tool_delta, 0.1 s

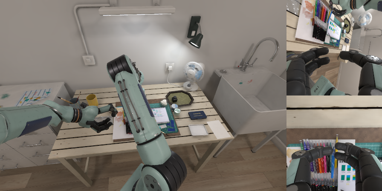R -46 780 780, 0 98 18, 100 0 4, 3, tips 0 -15 159, 15 11 160, -15 11 160. L -161 554 428, 64 64 41, 57 -76 30, 27, tips 0 26 158, 15 -24 160, -15 -24 160. Camera 838, 0 67 74, 100 0 0

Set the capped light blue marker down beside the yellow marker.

R500500504500499499497t500509494i500493496m500492496 L500500500500500500501t500501500i500500500m500500500
